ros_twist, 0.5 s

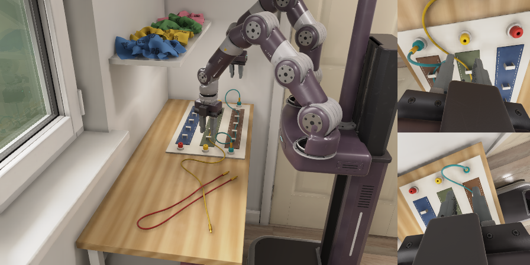R 341 -428 189, -6 -33 -94, -98 19 0, 30. L 423 -28 89, 0 -1 -100, 94 -34 0, 34. Base. Camera 271 1200 713, 13 -88 -46, -99 -15 0

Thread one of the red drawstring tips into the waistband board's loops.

right_twist: {linear: {x: 0.000, y: 0.000, z: 0.000}, angular: {x: 0.00, y: 0.00, z: 0.00}}
right_gripper: {position: 0.030}
left_twist: {linear: {x: -0.098, y: 0.239, z: -0.040}, angular: {x: 0.00, y: 0.00, z: -0.51}}
left_gripper: {position: 0.034}
cmd_vel: {linear: {x: 0.000, y: 0.000}, angular: {z: 0.000}}
